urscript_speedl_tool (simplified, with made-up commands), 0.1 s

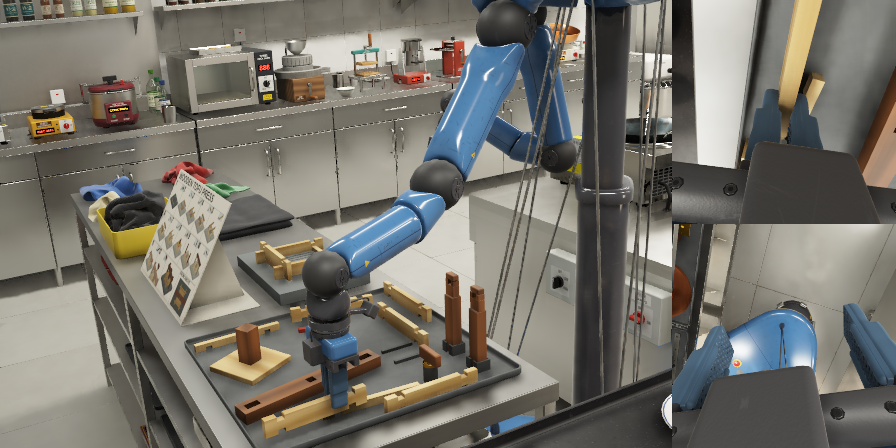R 255 558 2089, -21 97 15, 59 0 80, 94. L -47 663 1100, 1 100 0, -48 0 88, 11. Base. Camera 719, -2 31 95, 100 7 0

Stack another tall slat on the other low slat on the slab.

right: speedl(in_tool([0.000, 0.000, 0.000, 0.00, 0.00, 0.00]), a=5)
right: rq_move(0)
left: speedl(in_tool([-0.105, 0.197, -0.047, 0.01, 0.01, -0.45]), a=5)
left: rq_move(255)
set_base([0.000, 0.000, 0.00])
